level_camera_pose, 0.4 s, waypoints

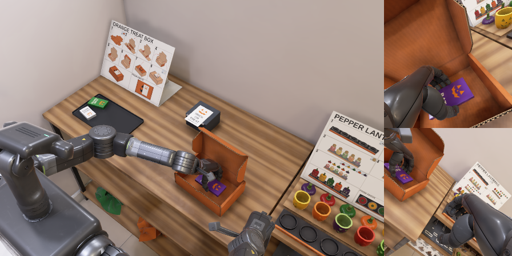R 185 1005 481, 8 98 16, 49 -18 85, 55, tips 15 12 124, 21 82 125, 4 82 126, -13 82 122, -27 85 109. L 74 1110 733, 14 98 -13, -67 0 -75, 51, tips 15 -10 124, 21 -76 126, 4 -76 125, -12 -76 121, -27 -73 110. Base. Camera 1958, 0 74 68, 100 1 0
R546751370508598516549482585055t500500500i500500500m500500500r500500500l500500500 L519778433514598487433500425051t500500500i500500500m500500500r500500500l500500500 B500500500

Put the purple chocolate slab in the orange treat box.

R546751370509598516549481585055i501501500m500500499l500499500 L519784433514598487434500425036t500480497i499510499m500506499r500503500 B499499500
